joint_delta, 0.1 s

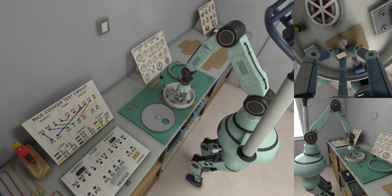R joints 5 32 121 5 20 139, 397 -29 32, 0 2 -100, -85 -52 -1, 25, tips 0 -20 146, 17 10 145, -18 10 146. Torso joints 283. Base. Camera 98 824 967, 39 -55 -74, -79 -62 4

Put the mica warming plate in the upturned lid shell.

R500498500500501500501t500500500i500500501m500500500 B500500500
